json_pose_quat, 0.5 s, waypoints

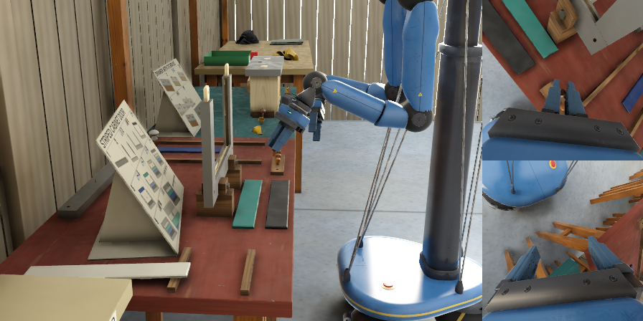R 341 -221 0, 8 56 -83, 19 81 56, 94. L 475 267 91, 54 24 -81, 67 -71 23, 15. Base. Camera 404 1893 555, 10 -95 -30, -99 -10 -1
{"right": {"position": [0.341, -0.221, 0.000], "rotation": [0.009, 0.103, 0.950, 0.294], "gripper": 0.094}, "left": {"position": [0.475, 0.267, 0.091], "rotation": [0.003, -0.871, -0.383, -0.309], "gripper": 0.015}, "base": [0.000, 0.000, 0.000]}

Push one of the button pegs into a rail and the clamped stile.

{"left": {"position": [0.484, 0.274, 0.102], "rotation": [-0.168, -0.685, -0.637, -0.312], "gripper": 0.000}}
